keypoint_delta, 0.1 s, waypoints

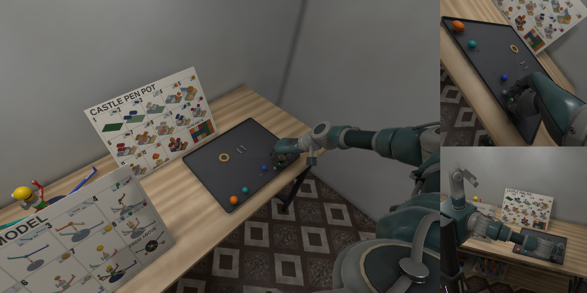R 233 682 483, 0 100 -1, -89 1 45, 8, tips 15 36 124, 24 58 125, 6 59 125, -10 41 61, -21 40 56. Base. Head -24 50. Camera 706, 0 77 64, 100 0 0

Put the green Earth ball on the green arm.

R479469499494500505507500495t501504499i500498499m500498499r500500500l501499501 B500500500 E499500
